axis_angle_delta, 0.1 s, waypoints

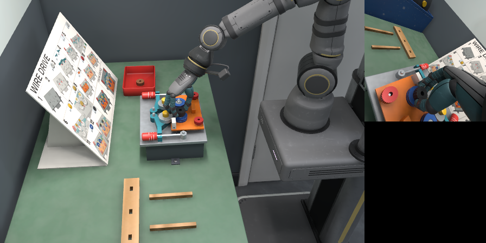R 449 43 938, -2 0 -100, 92 39 -2, 21, tips 11 22 104, 21 55 106, 6 56 105. Base. Camera 507 832 1583, -6 -75 -66, -100 8 0

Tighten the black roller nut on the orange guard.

position: 0.0 0.1 0.1; rotation: 0.01 -0.03 -1.00 32.8; gripper: 0.6; thumb: 0.6 2.0 -0.6; index: -0.2 -1.2 -0.4; middle: 0.0 -0.9 -0.3
base: -0.1 0.0 0.0
